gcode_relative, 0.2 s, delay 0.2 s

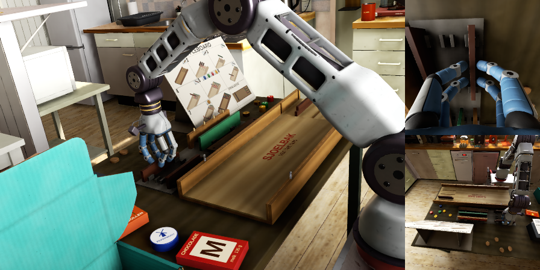R 954 -66 41, -1 0 -100, 100 -2 -1, 16, tips 18 -16 146, 18 16 146, -18 16 147, -18 -16 147. Base. Camera 223 691 543, 55 -74 -39, -82 -55 -12

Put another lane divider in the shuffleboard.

G91 G1 X0.0 Y0.0 Z0.0 A0.0 B0.0 C0.0 S0.0
M100 (thumb) 0.0 1.2 0.0
M100 (index) 0.0 -3.2 0.0
M100 (middle) 0.0 -1.5 0.0
M100 (ring) 0.0 1.7 0.0
